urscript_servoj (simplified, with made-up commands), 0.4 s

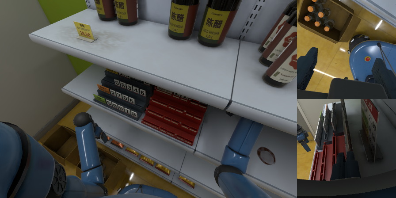R joints 14 24 113 75 -104 -45, 546 -114 1110, 24 91 -35, 97 -26 0, 4. L joints 32 -5 115 0 -110 -28, 349 386 786, 0 0 -100, 7 -100 0, 94. Torso joints 636. Base. Head 13 51. Camera 104 17 1556, 62 14 -77, 22 -98 0
right: servoj([0.2398, 0.4124, 1.9701, 1.3075, -1.8102, -0.7914])
right: rq_move(245)
left: servoj([0.5664, -0.0811, 2.0012, 0.0047, -1.9209, -0.4965])
left: rq_move(0)
set_torso([0.636])
set_base([0.000, 0.000, 0.0000])
set_head([0.2208, 0.8864])

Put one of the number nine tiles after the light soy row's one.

right: servoj([0.2412, 0.3857, 1.9522, 1.3048, -1.7950, -0.8310])
right: rq_move(255)
set_base([0.000, 0.000, 0.0005])
